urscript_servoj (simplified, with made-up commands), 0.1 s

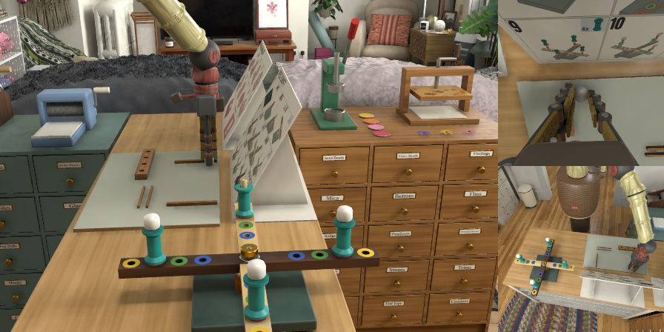R joints -41 71 22 45 0 42 40, 595 495 40, 0 0 -100, 2 -100 0, 23. Torso joints 429. Base. Camera 659 -956 574, 3 93 -37, 100 -4 -1
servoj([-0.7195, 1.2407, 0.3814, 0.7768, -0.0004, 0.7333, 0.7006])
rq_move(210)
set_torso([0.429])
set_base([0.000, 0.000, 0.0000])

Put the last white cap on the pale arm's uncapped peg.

servoj([-0.7142, 1.2037, 0.3941, 0.8053, -0.0002, 0.7294, 0.6952])
rq_move(229)
set_base([0.000, 0.000, 0.0001])
